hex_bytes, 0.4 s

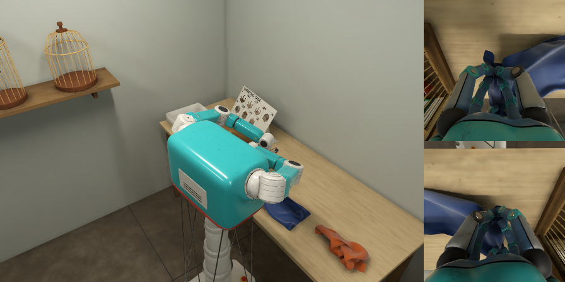R 182 1253 1343, 1 100 0, 20 0 98, 4, tips 0 -3 123, 6 0 123, 0 14 121, -13 0 123. L 273 1252 1418, 0 100 0, 98 0 -21, 5, tips 0 8 122, 9 0 121, 0 -10 123, -10 0 123. Base. Camera 1353, -1 59 81, 100 2 0

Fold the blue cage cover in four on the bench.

83E846752800800800FFB8008008008008008008008008008008008008367C1760800800800FFF800800800800800800800800800800800800800800800
